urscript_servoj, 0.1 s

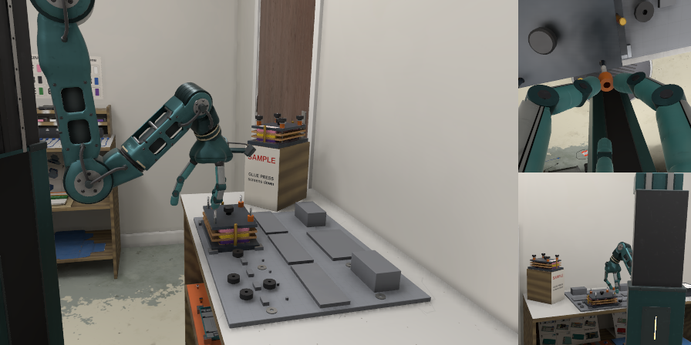R joints -32 -2 135 22 -102 148, 305 179 126, 2 -7 -100, -27 -96 6, 61, tips 0 -13 153, 16 9 155, -74 42 152. Torso joints 714. Base. Camera 567 -718 425, -16 96 -24, 98 17 3
servoj([-0.5643, -0.0370, 2.3631, 0.3912, -1.7829, 2.5889])
rq_move(149)
set_thumb([0.000, -0.013, 0.153])
set_index([0.016, 0.009, 0.155])
set_middle([-0.074, 0.042, 0.152])
set_torso([0.714])
set_base([0.000, 0.000, 0.0000])

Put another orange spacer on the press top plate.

servoj([-0.5618, -0.0295, 2.3584, 0.3937, -1.7868, 2.5893])
rq_move(155)
set_thumb([0.000, -0.011, 0.152])
set_index([0.014, 0.008, 0.154])
set_middle([-0.073, 0.042, 0.152])
set_base([0.000, 0.000, -0.0001])
